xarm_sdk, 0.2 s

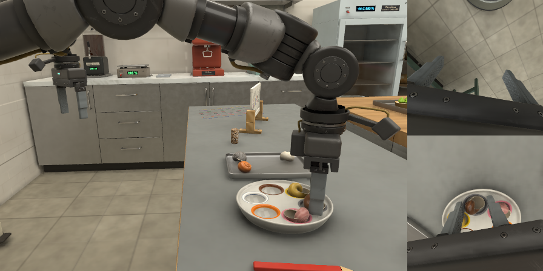R 558 -683 31, 0 0 -100, -92 -39 0, 43. L 457 -22 116, 0 0 -100, 0 100 0, 110. Camera 112 -851 269, 70 66 -27, 68 -73 -2
right.set_servo_cartesian([557.7, -683.2, 30.9, -180.0, 0.1, -67.2])
right.set_gripper_position(332)
left.set_servo_cartesian([456.7, -22.2, 115.7, 179.9, 0.0, -180.0])
left.set_gripper_position(850)

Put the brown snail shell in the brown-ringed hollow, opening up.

right.set_servo_cartesian([557.7, -682.9, 30.5, -179.9, 0.0, -67.2])
left.set_servo_cartesian([456.8, -21.7, 115.6, 180.0, 0.0, -180.0])
